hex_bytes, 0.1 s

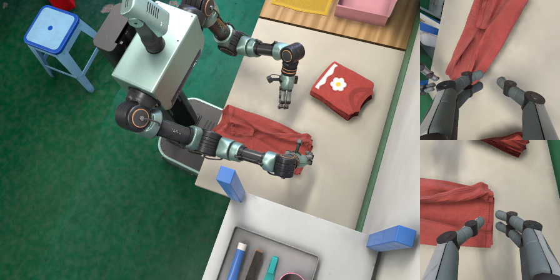R 111 1602 422, 32 86 39, 91 -17 -37, 18, tips 0 -18 145, 12 17 146, -12 17 147. L 44 1600 649, -20 83 -53, -9 52 85, 23, tips 0 21 146, 12 -19 146, -12 -20 146. Base. Camera 1695, -15 94 30, 99 16 0

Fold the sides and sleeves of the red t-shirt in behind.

7F97EE80580C815896E5C8008008008008008008008008007C57DC80F7FF80A721D0F800800800800800800800800800800800800
